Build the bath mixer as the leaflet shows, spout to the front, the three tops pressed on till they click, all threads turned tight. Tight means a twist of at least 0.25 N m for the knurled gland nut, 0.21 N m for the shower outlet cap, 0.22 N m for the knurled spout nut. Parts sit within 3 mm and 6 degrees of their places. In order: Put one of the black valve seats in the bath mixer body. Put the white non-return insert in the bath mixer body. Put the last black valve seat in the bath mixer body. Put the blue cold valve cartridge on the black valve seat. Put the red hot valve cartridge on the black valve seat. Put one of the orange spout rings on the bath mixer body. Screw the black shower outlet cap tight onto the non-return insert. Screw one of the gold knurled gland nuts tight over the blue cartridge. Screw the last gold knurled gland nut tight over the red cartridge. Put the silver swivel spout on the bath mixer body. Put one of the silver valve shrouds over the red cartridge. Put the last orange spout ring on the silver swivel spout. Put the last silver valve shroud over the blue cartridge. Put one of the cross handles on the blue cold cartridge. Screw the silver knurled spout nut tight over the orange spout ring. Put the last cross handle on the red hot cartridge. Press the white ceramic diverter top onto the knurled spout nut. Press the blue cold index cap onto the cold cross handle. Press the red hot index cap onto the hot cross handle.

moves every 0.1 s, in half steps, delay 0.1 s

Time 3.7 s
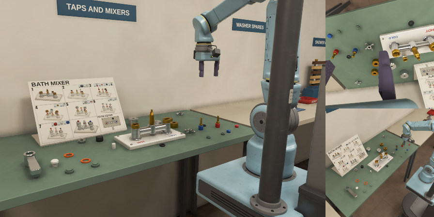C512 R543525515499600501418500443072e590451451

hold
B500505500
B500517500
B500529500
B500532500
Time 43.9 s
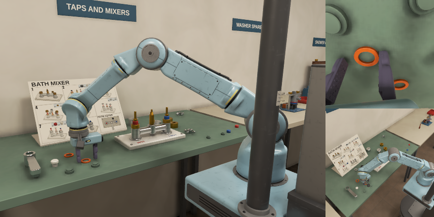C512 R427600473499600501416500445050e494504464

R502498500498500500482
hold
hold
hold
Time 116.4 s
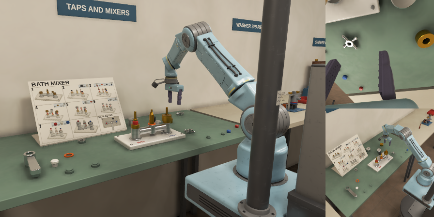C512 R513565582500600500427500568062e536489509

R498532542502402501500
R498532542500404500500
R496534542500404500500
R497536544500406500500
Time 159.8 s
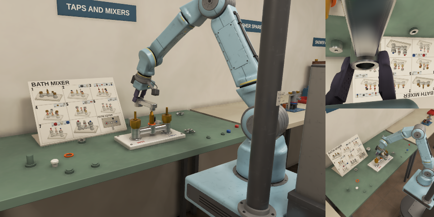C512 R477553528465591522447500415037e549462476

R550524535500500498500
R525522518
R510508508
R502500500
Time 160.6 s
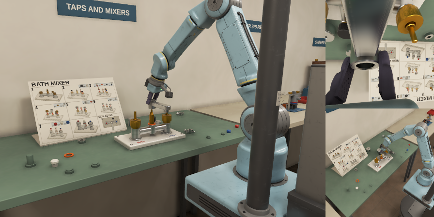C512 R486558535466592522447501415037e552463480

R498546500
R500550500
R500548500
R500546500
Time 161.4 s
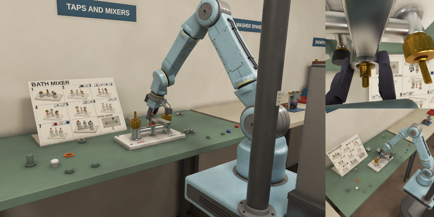C512 R486575535466592522447501415037e546469488

hold
hold
R500500500500500502510
R500500500500500502509
hold
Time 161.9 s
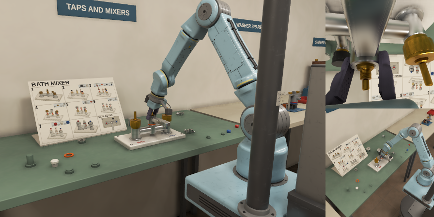C512 R486575535466591522447501415037e546469488

hold
hold
hold
hold
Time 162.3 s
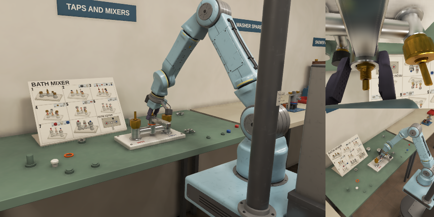C512 R486575535466591522447501415046e546469488

R498488499
R497472497500500500523
R498446499
R495426505498500499500
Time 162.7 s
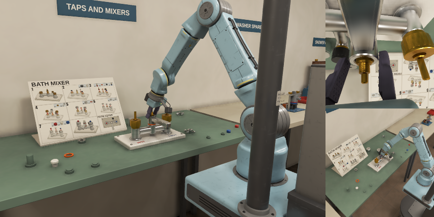C512 R486571535466591522447500415052e548466485

R486440533498496499500e504494491
R472476569499494496500e481522532
R461510590497492497500e469544564
R463526590497492497500e465556573
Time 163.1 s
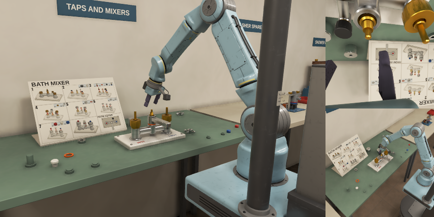C512 R481561545467592520450501414069e546469489

R464534587499492496500
R462538586499492496500
R464540586499492496500
R464540586499492496500
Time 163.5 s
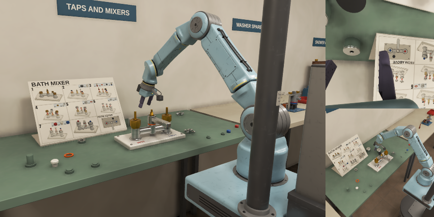C512 R474568564469594516455500410069e538484505

R464544586499492496500
R466546585500492498500
R471538571500494498500
R477528555500496498500
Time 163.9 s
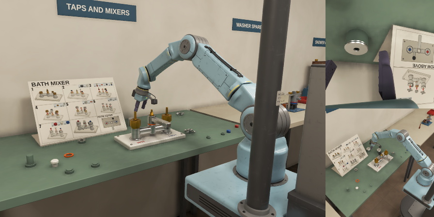C512 R467578582471595513461501408069e530505517

R486516533
R495506512
hold
hold
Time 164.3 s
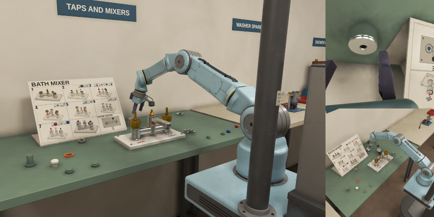C512 R464580588471595512462501407069e528512520

R482514511
R468528520
R468548519
R480554511
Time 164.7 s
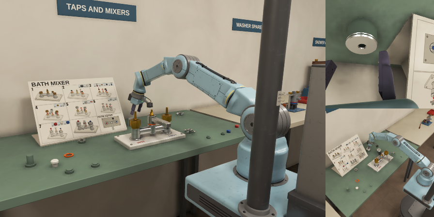C512 R460585591471595512462501407069e524522522

R491548506
R499538504
R500518502
hold
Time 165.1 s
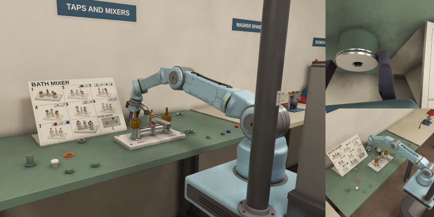C512 R458594592471595512462501407069e523529523

hold
R500500500500500500460
R500500500500500500460
R502500500500500500460
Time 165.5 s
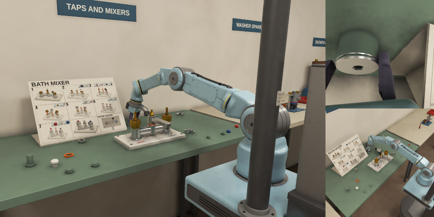C512 R458594592471595513462501407061e523529523

R502500500500500500460
R500500500500500500490
R498500500500500500490
R500500500500500500490
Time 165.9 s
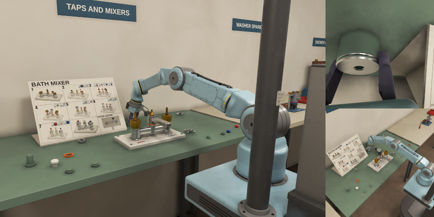C512 R458594592471595513462501407053e523529523

hold
hold
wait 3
R500472494500502500500
R502444483500504500500
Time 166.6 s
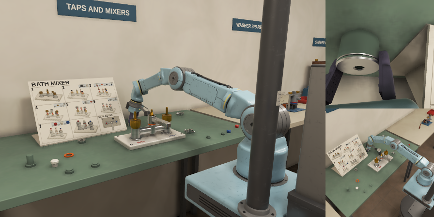C512 R458594592471595512462501407053e523527523

R506426457500508500500
R508430436500512500500
R511432421500514500500
R511436413500516498500
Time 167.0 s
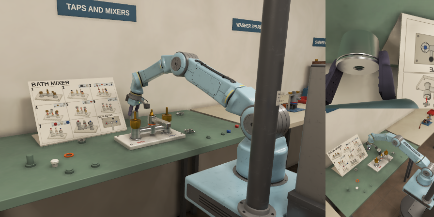C512 R459579581472595515455501410053e526504514

R512440408500518498500
R513440404500518500500
R513444404500518500500
R513448404500518498500
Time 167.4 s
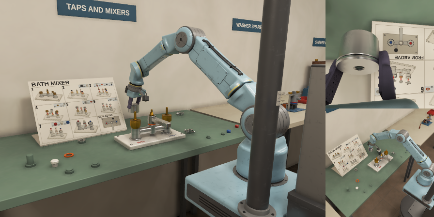C512 R462566561473595519444501417053e529484497

R514452400500516498500
R513456398500516498500
R513464398500516498500
R513474396500516500500
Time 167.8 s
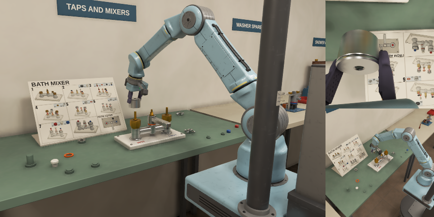C512 R465556540476595522434501425053e533471478

R511496413498514500500
R507516438498510499500
R503520470500504498500
R501508487
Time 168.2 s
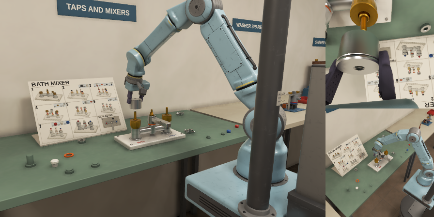C512 R467556523478595523427500432053e534466469

hold
hold
R498522500
R498542500
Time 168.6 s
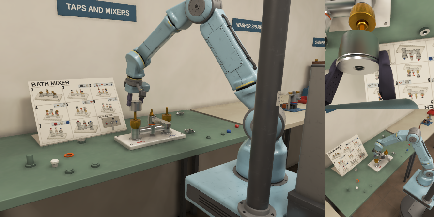C512 R467557522478595523427500432053e533467469

R499552502
R500550500
R500550500
R500548500
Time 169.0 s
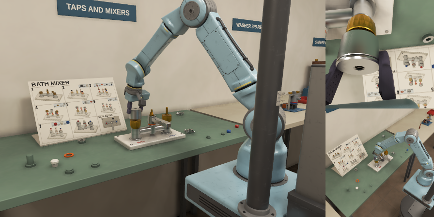C512 R466568522478595523427500431053e529471472

R500538500
R500524500
R500510500
hold
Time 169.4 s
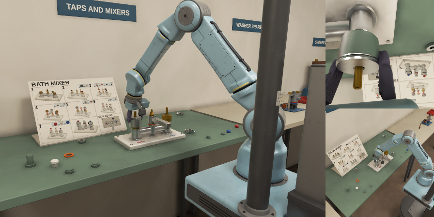C512 R466575522478595523427500431053e526473474

hold
R500500500500500500510
R500500500500500500509
hold
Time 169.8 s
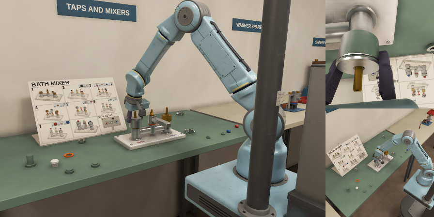C512 R466575522479595523427500431061e526473473

hold
R500490500
R497474497
R495448495500500500488
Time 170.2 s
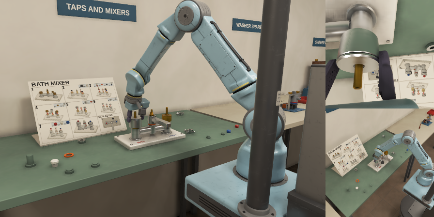C512 R466572522479595523427500432062e527472473

R493420496500498500500
R477426481497492497500
R446462458494486493500
R422500444492482492500
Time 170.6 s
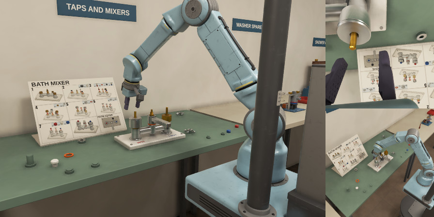C512 R460559518480596520431501428050e530469469

R418526438492480492500
R421538440491478490500
R421546442491478490500
R424550443493478489500
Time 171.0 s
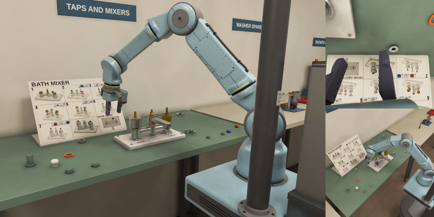C512 R442566505484598511443500418050e517479469

R426552444493478489500
R426554443493478489500
R429556448493478489500
R428556446495478489500
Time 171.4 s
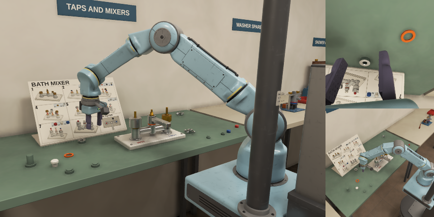C512 R426578493492600504458500409050e502495469

R429558448496480491500
R436552450496484493500
R449542463499488494500
R467526477499492496500
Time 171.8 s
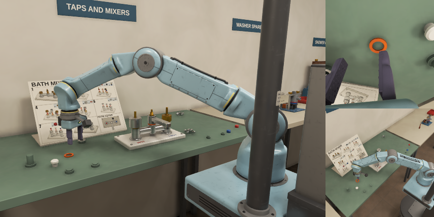C512 R413589483498600501470501405050e490514465

R487512489
hold
hold
hold
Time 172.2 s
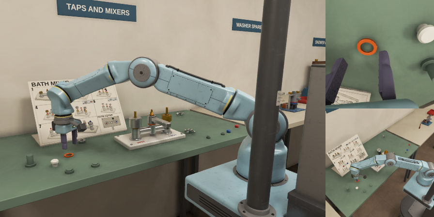C512 R411590481499600501471500404050e488518465

R494524508
R487546514
R491550513
R498534507
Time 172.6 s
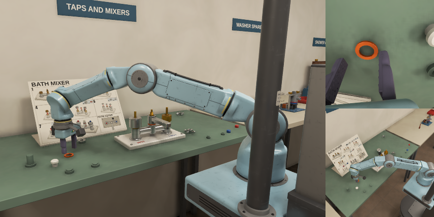C512 R409598483499600501471500404050e486524466

R500518502
hold
hold
R500500500500500500481
hold
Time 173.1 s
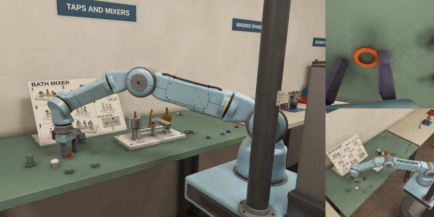C512 R409600484499600501471500404050e486526466

hold
hold
R500500500500500500495
hold
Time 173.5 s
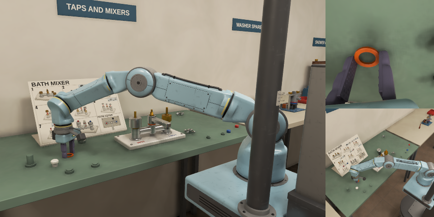C512 R409600484499600501471500404034e486526466

hold
hold
R507472504500502500500
R517444510500506500500
R540426527500512500500
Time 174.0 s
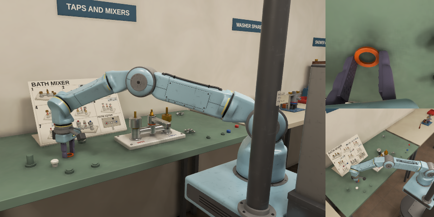C512 R410596484499600501470500405034e488520467

R560430542500516498500
R573432552500518500500
R575438553500518500500
R578440555500520500500
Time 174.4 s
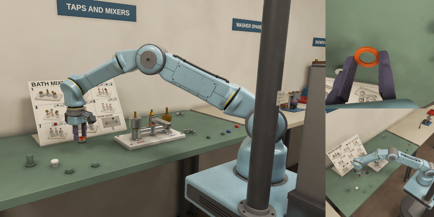C512 R423581493498600501459500409034e499500471

R578444555500522498500
R582448555500522498500
R583452557500522500500
R583452559500522500500
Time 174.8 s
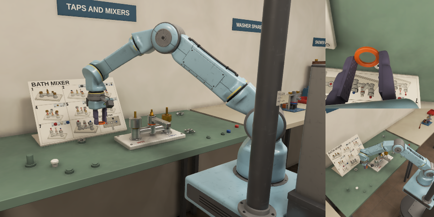C512 R441570505499600501444500417034e512485475

R583454557500522498500
R583460559500522498500
R586464561500520500500
R588468560500520500500
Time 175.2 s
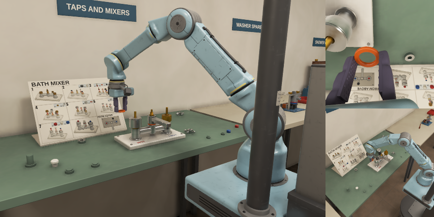C512 R460560518499600501431500428034e525476477

R588474560500520500500
R588490562500520500500
R583506559500518498500
R560528542500514498500
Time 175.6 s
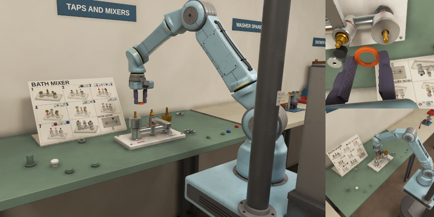C512 R479556531499600501421499439034e534471481

R533540525500510500500
R515530509
hold
R500500500
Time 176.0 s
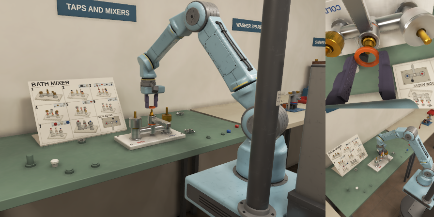C512 R486563536499600501417499444034e535472483

hold
hold
hold
R500522498
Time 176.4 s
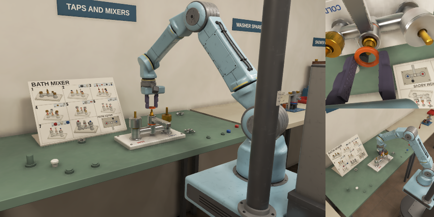C512 R486562536499600501417500444034e535472483

R500542500
R500542500
R500526500
R500512500
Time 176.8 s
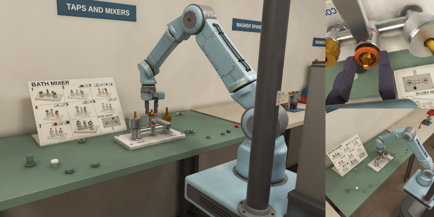C512 R486570536499600501418499443034e532474486

hold
hold
R500500500500500500510
R500500500500500500509
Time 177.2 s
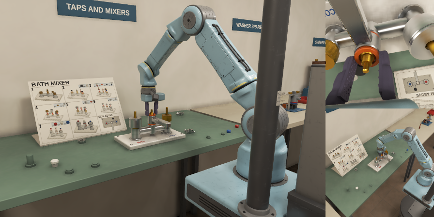C512 R486571536499600501418500443038e532474486

hold
R500500500
R500498500
R498482499
R496462501500498500525
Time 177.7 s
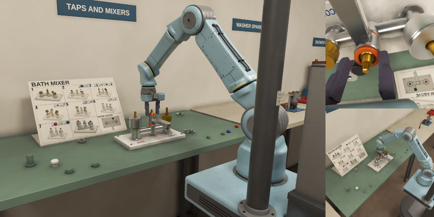C512 R486569536499600501417500443043e533474485

R502444518500488500500
R511442543500476500500
R520476569500466500500
R522522587500458500500
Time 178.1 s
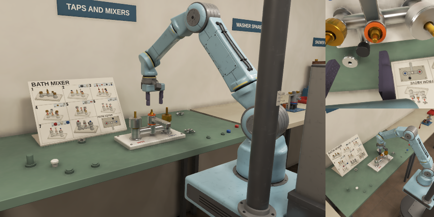C512 R488559544499600501428500431068e537473488

R524552593500454500500
R525562589500454500500
R523566583500456500500
R522568579500458500500
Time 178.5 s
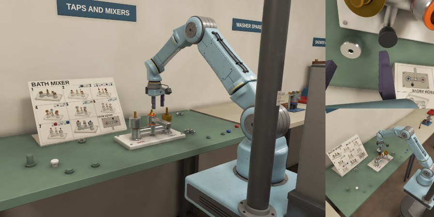C512 R494572564500600500455500411068e537485505

R519558565502466501500
R514546548502476501500
R506526525
R502508510500498500500
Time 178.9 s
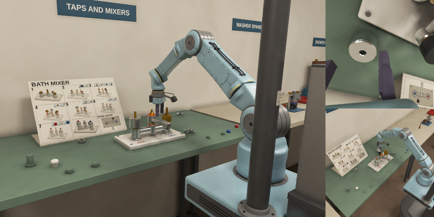C512 R497582574500600501473501404068e538494514

hold
hold
R485516506
R472532513
